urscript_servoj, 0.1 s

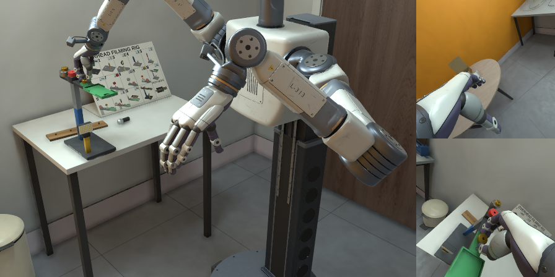R joints 141 8 135 108 -7 8 -132, 432 -592 305, 0 0 -100, 24 -97 0, 19, tips 15 27 124, 24 61 125, 6 61 125, -10 40 65, -21 39 58. L joints 69 64 -33 112 70 -99 35, 520 347 433, 0 0 -100, -100 0 0, 96, tips 15 12 123, 21 -106 124, 4 -106 125, -13 -107 122, -28 -104 102. Torso joints 712. Base. Camera 896 992 841, -48 -76 -45, -84 54 0
servoj([2.4567, 0.1345, 2.3482, 1.8889, -0.1246, 0.1395, -2.3112]) # right
rq_move(203) # right
set_thumb([0.015, 0.027, 0.124]) # right
set_index([0.024, 0.061, 0.125]) # right
set_middle([0.006, 0.061, 0.125]) # right
set_ring([-0.010, 0.040, 0.065]) # right
set_little([-0.021, 0.039, 0.058]) # right
servoj([1.1974, 1.1190, -0.5817, 1.9541, 1.2209, -1.7263, 0.6022]) # left
rq_move(0) # left
set_thumb([0.015, 0.012, 0.123]) # left
set_index([0.021, -0.106, 0.124]) # left
set_middle([0.004, -0.106, 0.125]) # left
set_ring([-0.013, -0.107, 0.122]) # left
set_little([-0.028, -0.104, 0.102]) # left
set_torso([0.712])
set_base([0.000, 0.000, 0.0000])

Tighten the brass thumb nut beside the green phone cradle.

servoj([2.3385, 0.0369, 2.2993, 1.8214, 0.0075, 0.3226, -2.1215]) # right
rq_move(245) # right
set_thumb([0.016, 0.043, 0.120]) # right
set_index([0.023, 0.052, 0.122]) # right
set_middle([0.006, 0.051, 0.121]) # right
set_ring([-0.010, 0.040, 0.062]) # right
set_little([-0.020, 0.039, 0.056]) # right
servoj([1.1955, 1.1187, -0.5824, 1.9488, 1.2200, -1.7231, 0.5981]) # left
set_base([0.000, 0.000, 0.0003])
